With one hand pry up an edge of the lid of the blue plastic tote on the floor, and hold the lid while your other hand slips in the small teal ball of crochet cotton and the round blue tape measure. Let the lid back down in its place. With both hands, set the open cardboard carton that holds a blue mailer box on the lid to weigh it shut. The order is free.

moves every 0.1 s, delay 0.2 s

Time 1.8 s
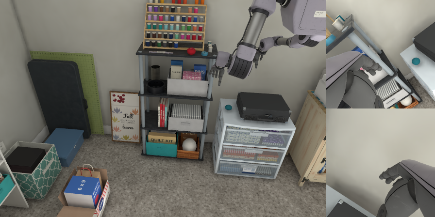C534 R680677671500600500511500599096t515488623i526605624m505606625r484606622l460602603e707597576 L595677599500600500489500401096t515512623i526395624m505394625r484394622l460398603e589609496

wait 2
Lr501511501l500502501
Lr504542494l505524507
Lr505563467l511553495
Lr504552447l512561467
Lr501524456l508540453
Lr500505478l502512464
Lr500501493l499499484
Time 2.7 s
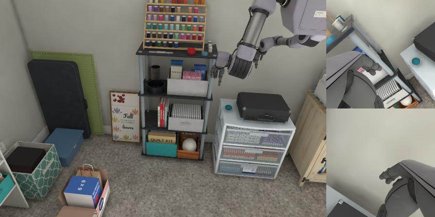C534 R680677671500600500511500599096t515488623i526605624m505606625r484606622l460602603e707597576 L595677599500600500489500401096t515512623i526395624m505394625r489456592l471450599e589609496

Lr500500495l500499494
L500499501501500500500
L500495505503500500500
L501488512508499500500r500500499l500500499
L503479520513499500500
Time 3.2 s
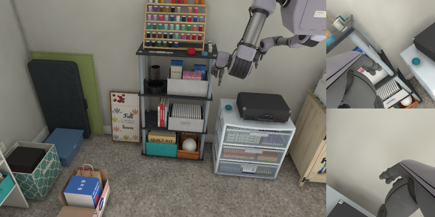C534 R680677671500600500511500599096t515488623i526605624m505606625r484606622l460602603e707597576 L595677599500600501489501401096t515512623i526395624m505394625r489460567l473462560e589609496

L505469527518500499500
L508459531523501498500
L511448532528502497500
L517439530531504496500
L523430525533507496500
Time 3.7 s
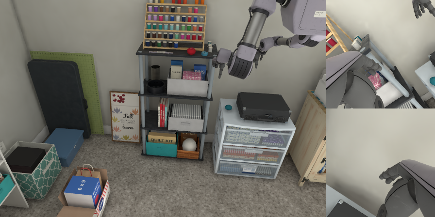C534 R680677671500600500511500599096t515488623i526605624m505606625r484606622l460602603e707597576 L597663611501596527489527404096t515512623i526395624m505394625r489460566l473462560e590609496

L529424517534510495500
L535421506534514494500
L540422495533517495500
L543427484531520496500
L545433474529523496500
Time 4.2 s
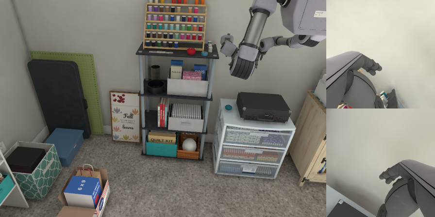C534 R680677671500600500511500599096t515488623i526605624m505606625r484606622l460602603e707597576 L611624624517564575482577439096t515512623i526395624m505394625r489460566l473462560e591609494

L543444466525524497500
L541452461522524499500
L536464461518523500500
L531474463515521501500
L525481467512518502500
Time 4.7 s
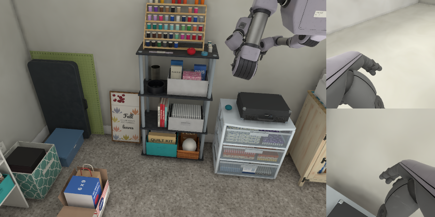C534 R680677671500600500511500599096t515488623i526605624m505606625r484606622l460602603e707597576 L635589610551522583472596492096t515512623i526395624m505394625r489460566l473462560e593609492

L518488474508514502500
L511494482505510502500
L506497491
L502499497
L500500500500501500500
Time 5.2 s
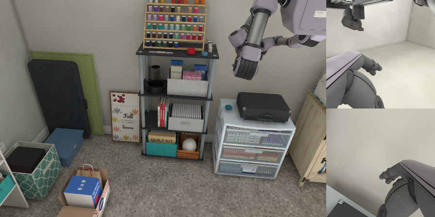C534 R680677671500600500511500599096t515488623i526605624m505606625r484606622l460602603e707597576 L648579595571510570470594517096t515512623i526395624m505394625r489460566l473462560e594609491

hold
hold
R513505501503505499500t500503501i500497501m500497500r500497500l500498501
R527511501506510498500t500506501i499494501m500493500r501494500l501495502
R539515500509514496500t500509501i499491501m500490500r501491500l502493503
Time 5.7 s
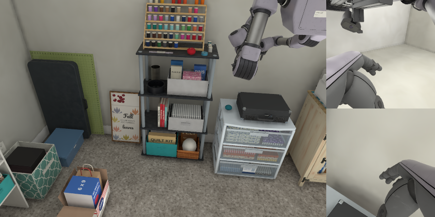C534 R680677671500600500511500599096t515488623i526605624m505606625r484606622l460602603e707597576 L649579593573509567470593520096t515512623i526395624m505394625r489460566l473462560e594609492

R547515501512515495500t500511501i499490500m500489500r501490500l501494503
R549512501514515495500t500503500i500496500m500499500r501494500l501496502
R553510501516514494500t500510501i500496500m500498500r501494500l501495502
R551504501517512494500t500500499i500499500m500498500r500499500l500502499
R548498501517509494500t500503500i500496500m500495500r500497500l500501500
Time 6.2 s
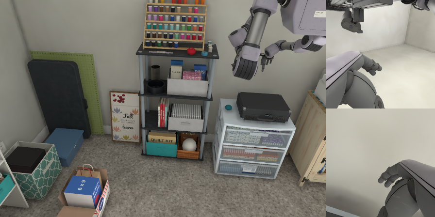C534 R701684672508598517534481592080t515499625i525594626m505595625r485595622l462594607e711603571 L649579593573509567470593520096t515512623i526395624m505394625r489460566l473462560e594609492

R548493501518507493500t500499500i500501500m500499500l500499501
R545487502518505492500t500515500i499493500m500496500l501496502
R542480503518503492500t500501500i500499500m500499500l500501500
R540474504518501492500t500505500i500497500m500497500l500501500
R536469505518499491500t500494500i500502500m500499500l500498501
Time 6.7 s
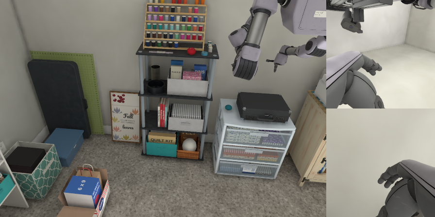C534 R725683674522588542543453577075t515502625i525592626m505593625r485591622l462593608e715608564 L649579593573509567470593520096t515512623i526395624m505394625r489460566l473462560e594609492

R534464506518497491500
R529460506517496491500
R527456507517494490500
R522454508516493490500
R519452508516491490500
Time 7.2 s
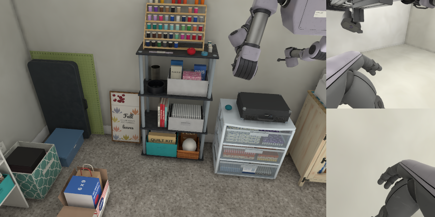C534 R747664678533563570531423555071t515504625i524590626m505590625r485591622l463590609e719612559 L649579593573509567470593520096t515512623i526395624m505394625r489460566l473462560e594609492

R516450507515489490500
R514450507513488489500
R512450507511486489500
R511449508510484489500
R512454507507483489500
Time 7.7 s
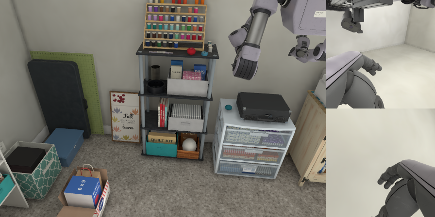C534 R756637682527536589507407536071t515504625i524590626m505590625r485591622l463589609e726613558 L649579593573509567470593520096t515512623i526395624m505394625r489460566l473462560e594609492

R514459506503483489500
R520464505499484490500
R525470504495485492500
R525478503494489494500
R522486502494493496500
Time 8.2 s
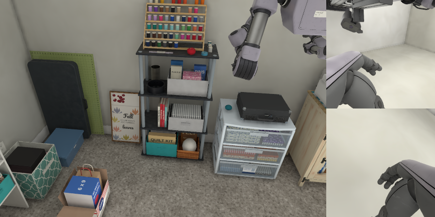C534 R763614686505525597479406526071t515504625i524590626m505590625r485591622l463589609e742610561 L649579593573509567470593520096t515512623i526395624m505394625r489460566l473462560e594609492

R512493500
R505497500499499499500
hold
hold
hold
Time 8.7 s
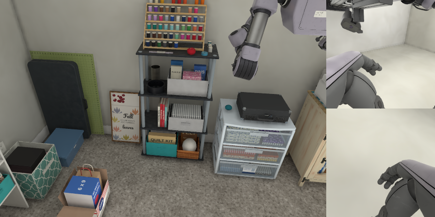C534 R772607687496533594470410530071t515504625i524590626m505590625r485591622l463589609e753605563 L649579593573509567470593520096t515512623i526395624m505394625r489460566l473462560e594609492

B499506502
B497515504
B495526507
B494537511
B492547514
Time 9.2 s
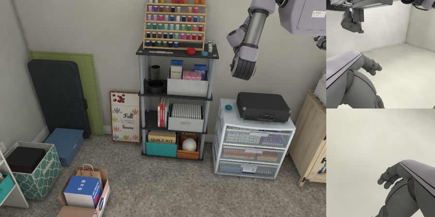C534 R767607688495533594469410530071t515504625i524590626m505590625r485591622l463589609e750605563 L644579593573509568470593519096t515512623i526395624m505394625r489460566l473462560e591609491

B490555516
R498501499 B489559517
B489563518
B488566519
B488567519
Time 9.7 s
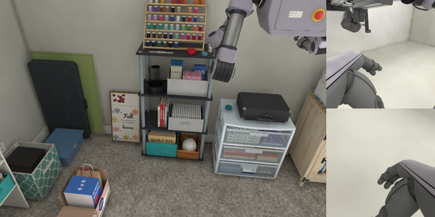C534 R729607690490533594467410528071t515504625i524590626m505590625r485591622l463589609e722605565 L612579589569509572469593518096t515512623i526395624m505394625r489460566l473462560e567609485

B488566519
B489561518
B490555516
B491550515
B493541512
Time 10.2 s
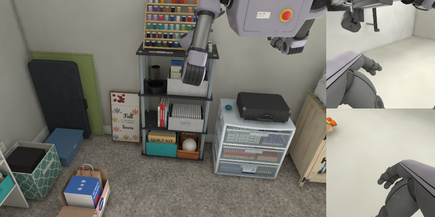C534 R681607691483533593465410526071t515504625i524590626m505590625r485591622l463589609e683605566 L572579582564509576468593516096t515512623i526395624m505394625r489460566l473462560e534609475

B494532509
B496520506
B498510503
hold
hold
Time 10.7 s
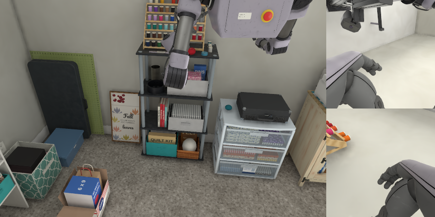C534 R657607690480533592465410525071t515504625i524590626m505590625r485591622l463589609e660605564 L551579577561509579467593514096t515512623i526395624m505394625r489460566l473462560e515609468

hold
hold
hold
R500501500 L500501500
R500504500e500504500 L500504500e500504500
R500508500e500509500 L500508500e500509500
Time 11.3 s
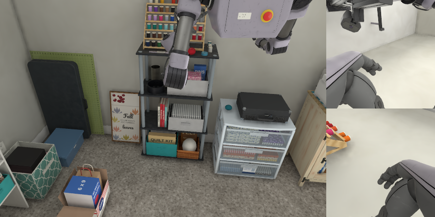C534 R657607690480533592465410525071t515504625i524590626m505590625r485591622l463589609e659605564 L551579577561509579467593514096t515512623i526395624m505394625r489460566l473462560e514609467

R500512500e500513500 L500512500e500512500
R500515500e500515500 L500515500e500515500
R500518500e500518500 L500518500e500518500
R500522500e500520500 L500521500e500520500
R500524500e499520501 L500524500e501521500
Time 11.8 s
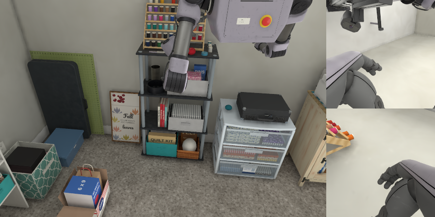C534 R656613690480533592465410525071t515504625i524590626m505590625r485591622l463589609e659610564 L551585577561509579467593514096t515512623i526395624m505394625r489460566l473462560e514613467

R500525500e499521501 L500525500e502521499
R500523500e499521500 L500524500e501521500
R500521500e500521500 L500521500e500521500
R500520500e500521500 L500520500e499521500
R500521500e500521500 L500520500e499521500
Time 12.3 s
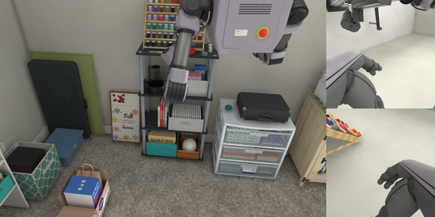C534 R656626690480533592465410525071t515504625i524590626m505590625r485591622l463589609e659621565 L551598577561509579467593514096t515512623i526395624m505394625r489460566l473462560e515625467

R500521500e500520500 L500521500e500520500
R500519500e500520500 L500520500e500520500
R500520500e500521500 L500521500e500521500
R500520500e500521500 L500520500e499521500
R500522500e500521500 L500521500e500521500
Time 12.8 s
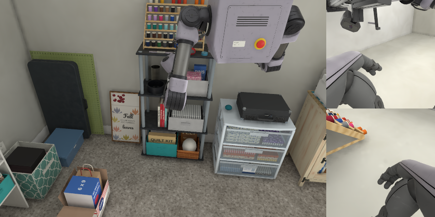C534 R656636690480533592465410524071t515504625i524590626m505590625r485591622l463589609e659632565 L551609577561509579467593514096t515512623i526395624m505394625r489460566l473462560e515636467

R500520500e500520500 L500520500e500520500
R500521500e500521500 L500521500e500521500
R500520500e500521500 L500520500e499521500
R500521500e500521500 L500521500e500521500
R500521500e500521500 L500521500e500521500
